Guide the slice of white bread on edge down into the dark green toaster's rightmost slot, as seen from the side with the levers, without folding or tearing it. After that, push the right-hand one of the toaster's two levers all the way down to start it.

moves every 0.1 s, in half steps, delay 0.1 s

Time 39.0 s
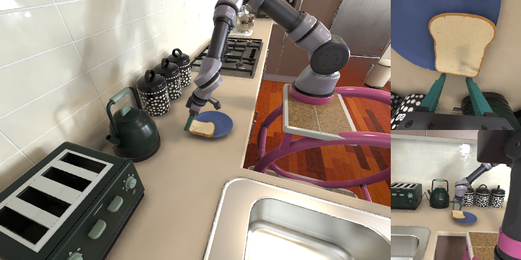C542 R486634406463593506479498402050e545510464

R535504495480500506500
R540502494486500503500
R544502493
R544504493507500499500
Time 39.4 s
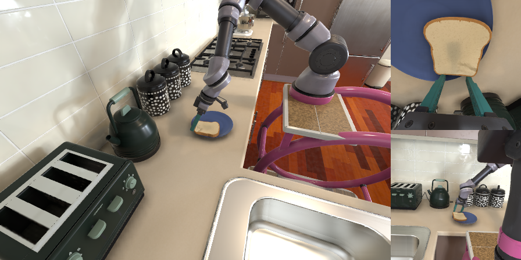C542 R493635405461592496479486403050e547510472

R544506493514500497500
R545504491518500496500
R545504494518500496500
R544502493
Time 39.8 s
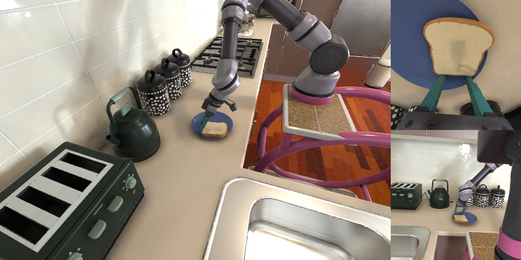C542 R502637403462593503479494402050e547508466

R541500493506500500500
R538498495
R532492493504500499503
R525464486518500493500e511470452
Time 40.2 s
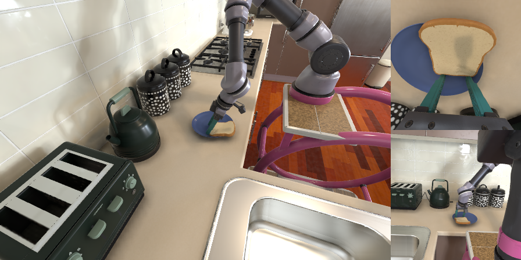C542 R510637402463593508479500402050e546506461

R524436476538502487500e516454407
R536436463549502484500e510464378
R549456459551502483500
R555472456551502483500
